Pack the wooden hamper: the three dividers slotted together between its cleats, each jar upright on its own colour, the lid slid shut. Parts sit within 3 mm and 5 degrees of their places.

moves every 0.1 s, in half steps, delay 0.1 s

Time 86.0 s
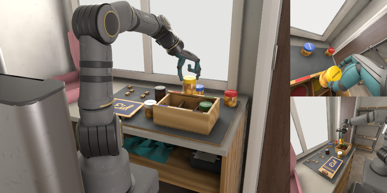C524 R536586480500600501600500507028t513512604i513567605m505538553e472523408

R502504496498502499500
hold
hold
hold
hold
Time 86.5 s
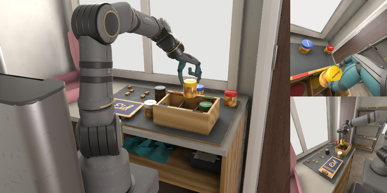C524 R537587479500600500600500506028t513512604i513567605m505538553e472523408

R502518501
R502538501
R502564501
R502578501499500502500
R502578501
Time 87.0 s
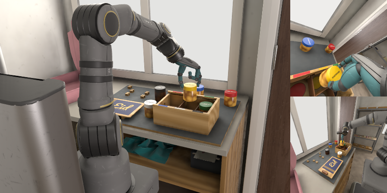C524 R537592479500600500600500506028t513512604i513567605m505538553e472523410

R500570500
R500554500
R500538500
R500522500
hold
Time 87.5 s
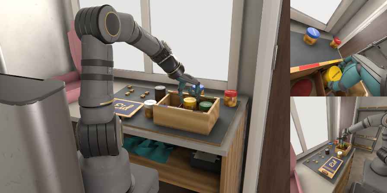C524 R537606479499600500600501506028t513512604i513567605m505538553e472525416

hold
R502500501
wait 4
R502502501
hold
hold
hold
Rt500504500i500496500
Rt500501500i500500501
Rt500499500i500501500
Rt500498500i500502500
Rt500498500
Rt500497500i500503500
Ri500502500
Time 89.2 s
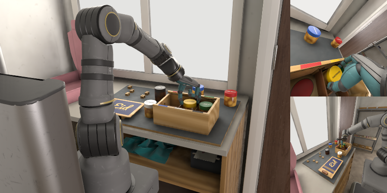C524 R537607479499600500600501506033t513508604i513570605m505538553e472525417

Rm500499504
R502490501m500499506
R502474501m500499506
R502454501500496500500m500500505
R501434503499492502500m500500504
R506432513500484506500
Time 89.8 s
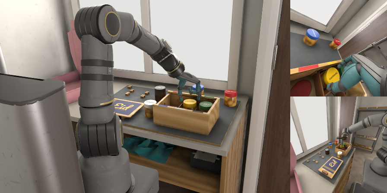C524 R537602479499600500600501507034t513507604i513571605m505536560e472524415

R512444529499480508500
R522466552498474510500
R532484576497468512500
R540496594497462514500
R544504604497460514500
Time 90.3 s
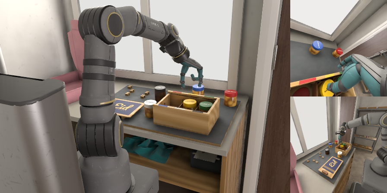C524 R540593489493600497597508524034t513507604i513571605m505536562e474525417

R545508607497458514500
R544514609497458514500
R541520605495458513500
R540530598495460513500
R532538580495466511500
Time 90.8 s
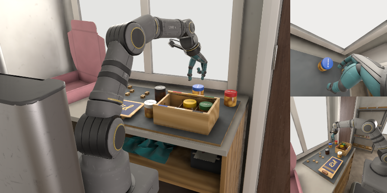C524 R549595511485598490584518551034t513507604i513571605m505536562e486538436

R522542552496474509500
R513534527498482506500
hold
hold
hold
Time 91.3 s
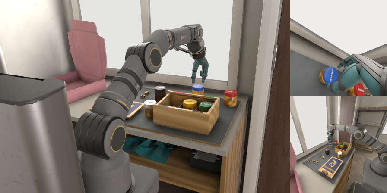C524 R552602520482597484574524563034t513507604i513571605m505536562e497554445

R500500500
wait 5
R501498498
hold
hold
hold
R500514500t500497500i500503500
R498530499
R498542499
R499540497
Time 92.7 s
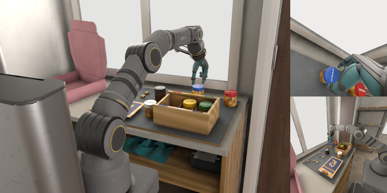C524 R552604520482597485574524563037t512506604i512573605m505536562e497554445

R501528498
hold
hold
hold
hold
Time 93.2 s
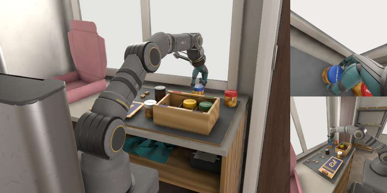C524 R552610520482597485574524563038t512505604i512574605m505536562e497554445

Rt500506500i500495500
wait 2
Rt500504500i500495500
Rt500499500
Rt500502500i500498500
Rt501506500i501495500m500500499
Rt501510499i501494499m500500497
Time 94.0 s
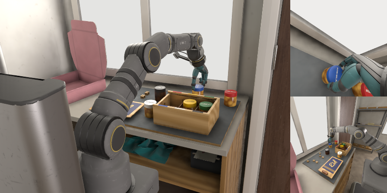C524 R552610520482597485574524563031t512509604i512568606m505536562e497554445

R500490500500502500500i501493499
R500472500500504500500t500509499i500492499m500500497
R496444494500508500500i500491499m500500497
R488416482500512500500
R475400466500516500500m500500497
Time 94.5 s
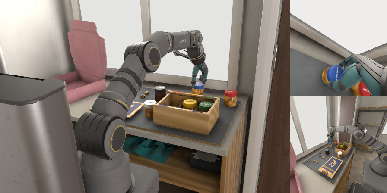C524 R552606520481597485575524562028t513512604i512568605m505537558e496553445

R458400444499520502500
R444414425499522502500
R429434409499522502500m500500498
R422454399500522500500
R418472393500522500500
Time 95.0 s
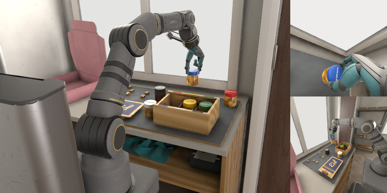C524 R541586506479597488584524549028t513511604i512568605m505537555e483533430

R416486393497522501500m500501498
R417496391497524501500
R419504396497522501500
R422510399497522501500
R433516415497518501500
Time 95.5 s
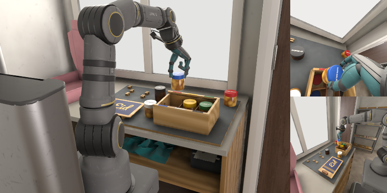C524 R525584486478597492590524536029t513511604i512568605m505538553e474523410

R450522437497514501500
R470520462
R488514482500504500500
R496506494500502500500
hold
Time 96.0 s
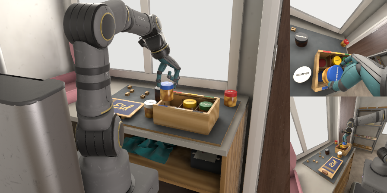C524 R515587473477597493593524528029t513511604i512568605m505538553e471521396

hold
hold
hold
hold
R502518501
R503538499501500498500
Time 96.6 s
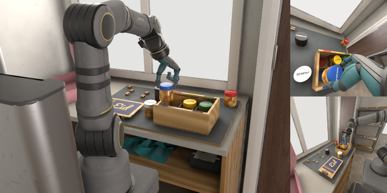C524 R515588473477597493593524527029t513511604i512568605m505538553e471521396

R503564499502500496500
R502578501
R502578501
R502570501
R502554501
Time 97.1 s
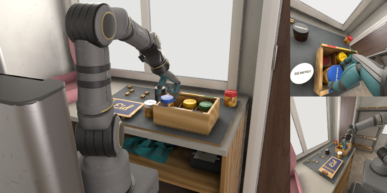C524 R515603473478597494594522527029t513511604i512568605m505538553e472521400

R500540500
R500522500
hold
R503502499
hold
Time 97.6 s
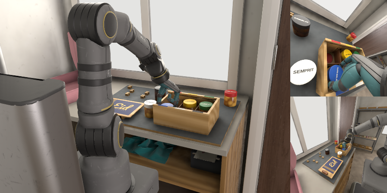C524 R515608473478597494594522527029t513511604i512568605m505538553e472522402

Rt499508499i502491499
hold
hold
hold
R501500503
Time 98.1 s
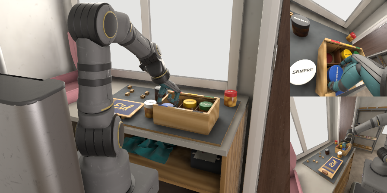C524 R515608473479597494594522527029t512511604i513568605m505538553e472522402

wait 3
Rt501507500i500494500
Rt500502500i500498500
Rt500499500i500501500
Rt500499500i500501500
Rt500498500i500502500
Rt500499500i500501500
R502498501
R502484501
R502466501t500499500
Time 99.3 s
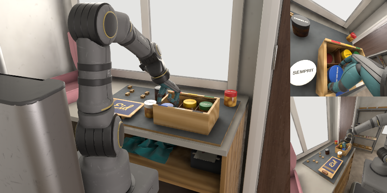C524 R515608473478597494594522527032t511509604i513570605m505538553e472522402

R501442503500496500500
R501426509500492500500t501500500m500499504
R499424534500486500500m500500505
R496434563499482502500m500500505
R494456595499478502500t501500500m500500505
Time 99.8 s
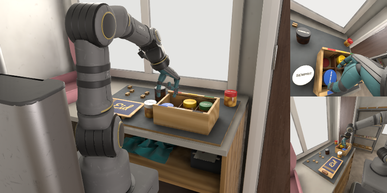C524 R515594478479597493592522533033t512509604i513570605m505537557e472521400

R492478615499476502500m500500505
R492494626499474502500
R493502629500474500500
R493508629500474500500m500500501e506542608
R492516626502474501500
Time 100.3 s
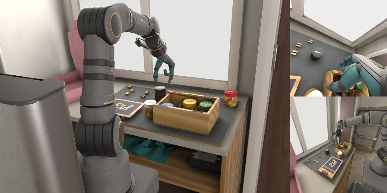C524 R513591503480597488584524549033t512508604i513570605m505537562e474527421

R492532615502474501500
R495548597502476501500
R497552566500482500500
R500548537500488500500
R501530513502492501500
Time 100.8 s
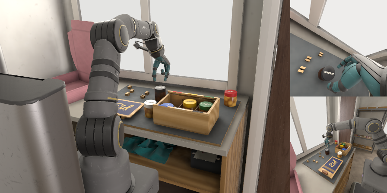C524 R512599521481597484575524561033t512508604i513570605m505537562e476536436

R503516503502496501500
hold
R500500500
hold
hold
hold
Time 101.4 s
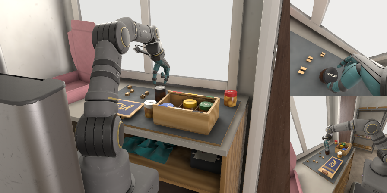C524 R512602522481597484574524563033t512508604i513570605m505537562e476537438

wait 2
R501516498t500496500i499504500
R501532498
R501542498
R501542498
R500528500
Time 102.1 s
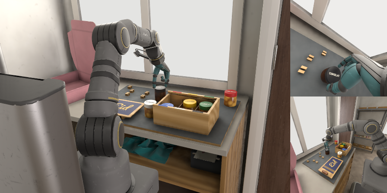C524 R512607522481597484574524563038t512505604i512574605m505537562e476538439

hold
hold
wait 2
Rt500506500i500495500
hold
Ri500495500
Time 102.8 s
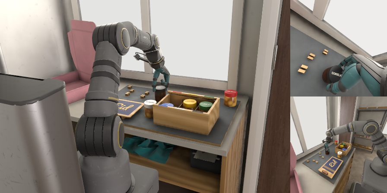C524 R511610522482597484574524563033t512508604i512570605m505537562e476538439

Rt500504500i500495500
Rt500499500i500498500
Rt501503500i501496500
Rt501508500i501493500m500500497
hold
R503490499500498500500t500510499i500492499
R503474499500494500500m500500497
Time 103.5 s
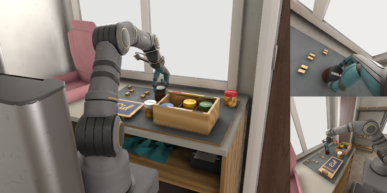C524 R511610522482597484574524563029t513510605i513568605m505537560e476538439

R505450493500486500500i501491499
R507424483500474500500m500500497
R515408469500464500500
R525406450500458500500m500500498
R534418432500454500500
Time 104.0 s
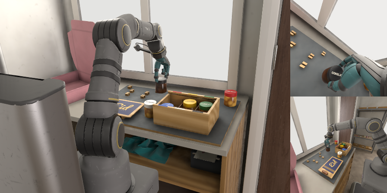C524 R513597519484597482563524574029t513511604i513568605m505537556e477535435

R541434415500454500500m500500498
R545450404500454500500
R548464398499454502500
R549476395497454501500m500501498
R549486395498454499500
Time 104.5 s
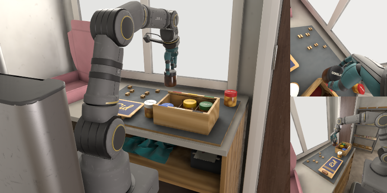C524 R522585500491597478535524591029t512511604i513568605m505537554e480527420

R549494395500454500500
R552498394500454500500
R552502394500452500500
R552504394498452499500
R549506395498454499500
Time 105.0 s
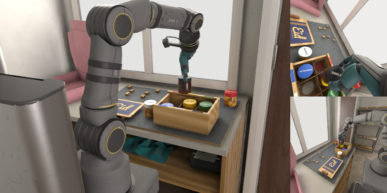C524 R533584478499597477503523597029t512511604i513568605m505538552e480524409

R548510398498456499500
R540514413500462500500
R530518437499470502500
R520518463499480502500
R509512482
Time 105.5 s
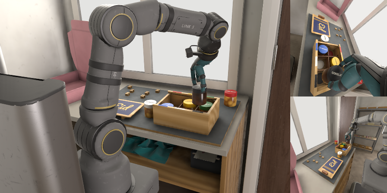C524 R542587459506597477475524594029t512511604i513568605m505538552e483524406

R505504493498496499500
hold
hold
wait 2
Rt501508499i500491499
hold
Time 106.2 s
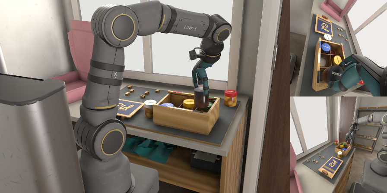C524 R543588458507597477473524593029t512511604i513568605m505538552e483524406

R500500500
hold
hold
R502518501504500502500
R501538503506500502500
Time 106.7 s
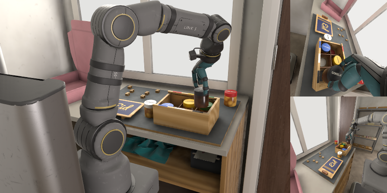C524 R542588458507597477473524593029t513511604i512568605m505538552e483524406

R499564502506500502500
R499576502
R500578500
R500570500
R500554500
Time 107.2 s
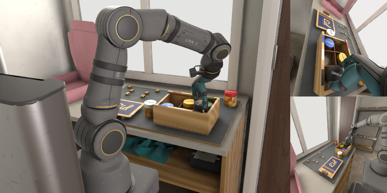C524 R542602458506598479473521594029t513511604i512568605m505538552e485524408

R500540500
R502522501
hold
hold
hold
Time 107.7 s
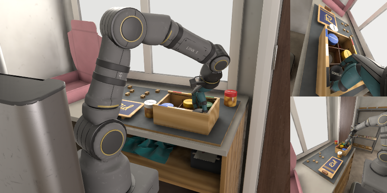C524 R542608458506598480473521594030t513511604i512568605m505538552e487525409

Rt500504500i501495500
Rt500501500i500500501
Rt500499500i500501500
Rt500498500i500502500
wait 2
R500490500
R500472500
R502448501504502502500t501499500
R505428504506506502500t500499500m500499504
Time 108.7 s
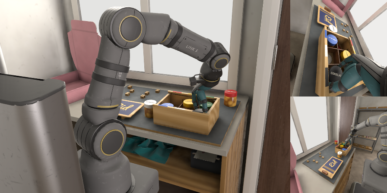C524 R542606458506598479473521594033t513509604i512570605m505538552e487525409

R517428516510512502500m500498506
R532448532512514503500m500499507
R554472554516518504500m500500506
R575490576520522504500
R588498592523526503500m500500503
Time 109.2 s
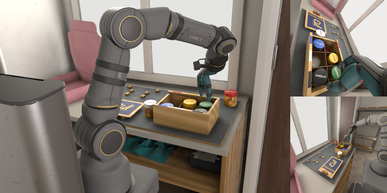C524 R548595464502599487481513597033t513508604i512570605m505537560e487525409

R594504599525528502500
R597508602526530500500
R597510602526530500500
R596516599527528498500
R589522594525528497500
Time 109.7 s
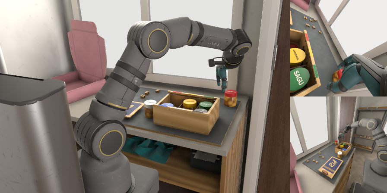C524 R568595486499600504502496600033t513508604i512570605m505536562e502535419

R575528580523524496500
R554532559519520497500
R533528535
hold
R506508507503504499500
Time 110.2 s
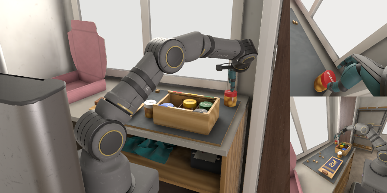C524 R581601500502599517516483597033t513508604i512570605m505536562e512548426

hold
R500500500
hold
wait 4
R500516500t500496500i500504500
R500532500500498500500
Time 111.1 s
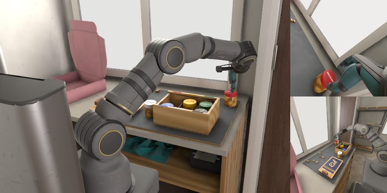C524 R581602500503598517517482597033t513508604i512570605m505536562e512548426

R498542499
R497540501
R499528502
R500516500
hold
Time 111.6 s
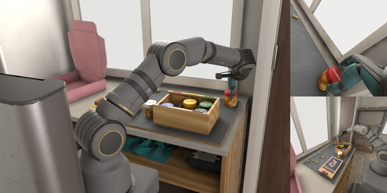C524 R581609500503598518516482597038t513505604i512574605m505536562e513550426

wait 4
R500498500
hold
hold
Rt500506500i500496500
hold
Ri500496500
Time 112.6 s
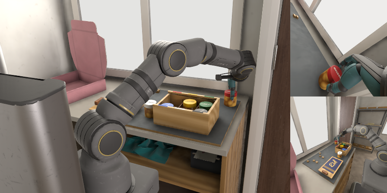C524 R581609500503598517516482597035t513507604i512572605m505536562e513550426

Rt500504500i500496500
Rt500504500i500495500
hold
Rt500502500i500498500
Rt501506499i501494499m500500498
R498490499t501508499i501493499m500500497
R498472499500498500500t500509499i501491499
R492444499500492500500t500509499m500500497
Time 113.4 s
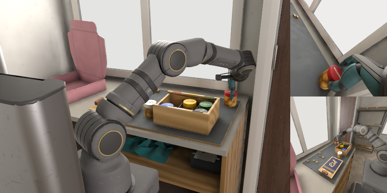C524 R581609500503598517516482597029t513511604i513568605m505537561e513550426

R480416496500486500500m500500497e482478497
R459400490500482500500
R433400484500478500500m500500497
R409414478500476500500
R389434475500476500500
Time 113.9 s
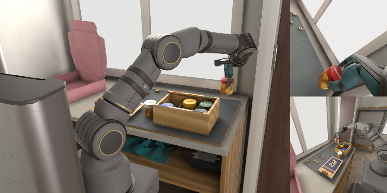C524 R575593499501598518507482598028t513512604i513568605m505537557e509543425

R377454474500476500500m500500498
R371472471498476499500
R368486470497476501500
R368496470497476501500m500501498
R369502471499476502500
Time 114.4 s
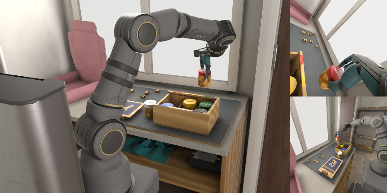C524 R550583493499598518490482598028t513512604i513568605m505537554e493529415

R375508473499476502500
R393516476499478502500
R421522481499484502500
R453522487500490500500
hold
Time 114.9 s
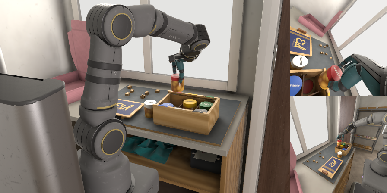C524 R524586487496598517474482595029t513512604i513568605m505538552e479523405

R494506500
hold
hold
hold
hold
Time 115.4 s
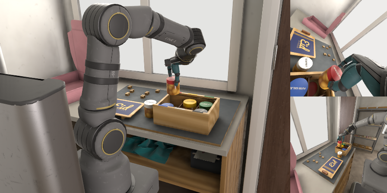C524 R522587487496598517473482595029t513512604i513568605m505538552e479523405

hold
R503518499497500501500
R503538499
R503564499
R502578501
R500580500
R500570500
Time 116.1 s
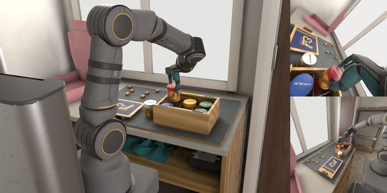C524 R523596486495599516473483595029t513512604i513568605m505538552e482523407

R501554498
R501540498
R503522499
hold
R500502500
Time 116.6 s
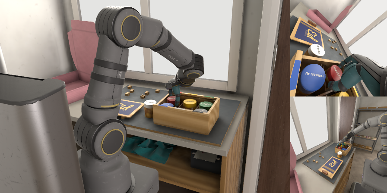C524 R523608486495599516473483595029t513512604i513568605m505538552e485525411

R500500500
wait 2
Rt501505500i500496500
Rt501500500i500499500
Rt500499500i500501500
Rt500498500i500502500
hold
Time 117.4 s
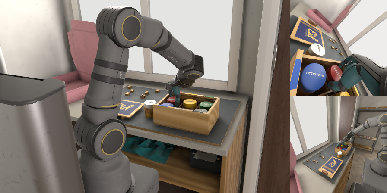C524 R523608486495599516473483595031t513510604i512570605m505538552e485525411

Rt500499500
R502490501
R502470501t500499500m500499503
R497444501498504499500m500499506
R489420500494510500500m500498506
R463416500490516498500m500499506
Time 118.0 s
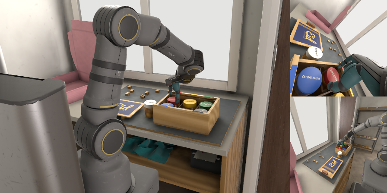C524 R522602486496599515474484595032t513509604i512570605m505536556e484524409

R426430500486524497500m500500504
R399468498484528498500m500501503
R389508498482530497500m500501502
R408538497483526500500
R442552500487522499500
